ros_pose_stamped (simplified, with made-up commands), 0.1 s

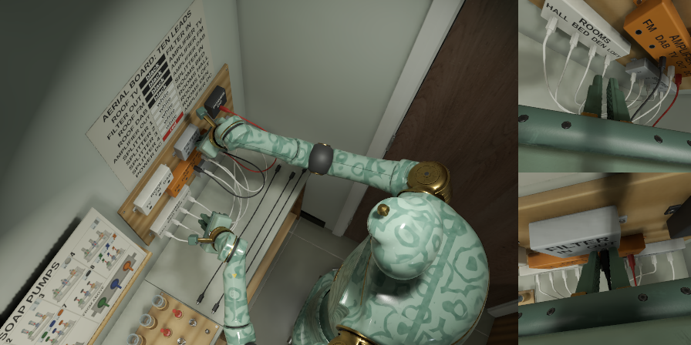R 678 -115 400, 62 -1 -79, 2 -100 3, 14. L 577 63 279, 73 -31 -61, 6 -86 50, 8. Base. Camera 191 357 1593, 22 -36 -91, -87 -49 -2
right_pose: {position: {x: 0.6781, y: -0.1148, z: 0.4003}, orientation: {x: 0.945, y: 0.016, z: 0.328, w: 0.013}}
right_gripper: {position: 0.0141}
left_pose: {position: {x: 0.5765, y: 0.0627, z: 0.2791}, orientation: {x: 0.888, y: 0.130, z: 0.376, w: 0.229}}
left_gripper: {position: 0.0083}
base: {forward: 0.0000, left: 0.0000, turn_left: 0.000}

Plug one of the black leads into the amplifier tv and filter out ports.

right_pose: {position: {x: 0.6806, y: -0.1191, z: 0.4002}, orientation: {x: 0.943, y: 0.014, z: 0.332, w: 0.013}}
right_gripper: {position: 0.0001}
left_pose: {position: {x: 0.5770, y: 0.0621, z: 0.2786}, orientation: {x: 0.889, y: 0.130, z: 0.376, w: 0.228}}
left_gripper: {position: 0.0092}
base: {forward: 0.0001, left: -0.0001, turn_left: -0.001}
